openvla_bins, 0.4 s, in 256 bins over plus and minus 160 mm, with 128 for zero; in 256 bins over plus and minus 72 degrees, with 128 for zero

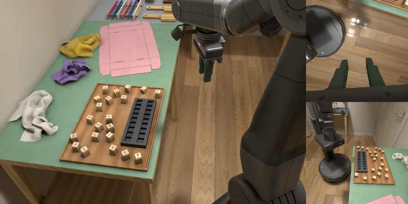R 156 -85 811, 6 72 69, -18 -67 72, 32. Base. Camera 1552, -5 -72 -69

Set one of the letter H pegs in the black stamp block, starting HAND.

62 183 135 125 84 87 74 128 128 128
